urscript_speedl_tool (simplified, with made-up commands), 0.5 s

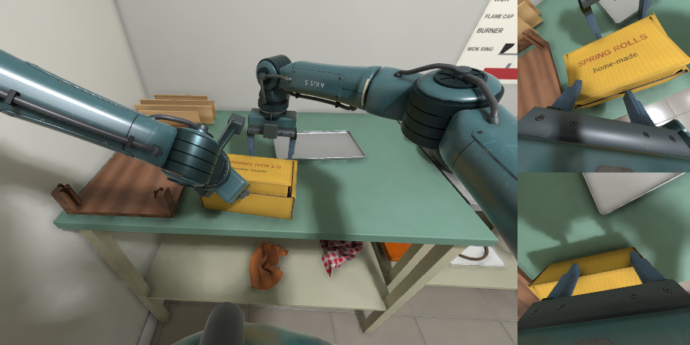R 32 359 482, -1 100 -4, 99 0 -16, 90. L -63 330 357, 10 77 63, 73 37 -57, 76. Base. Head -7 41. Camera 433, 0 65 76, 100 0 0

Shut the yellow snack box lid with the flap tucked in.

right: speedl(in_tool([-0.007, 0.056, -0.114, -0.01, 0.08, 0.00]), a=5)
right: rq_move(47)
left: speedl(in_tool([-0.036, 0.024, 0.032, -0.10, -0.16, 0.01]), a=5)
left: rq_move(80)
set_base([0.000, 0.000, 0.000])
set_head([0.00, 0.00])
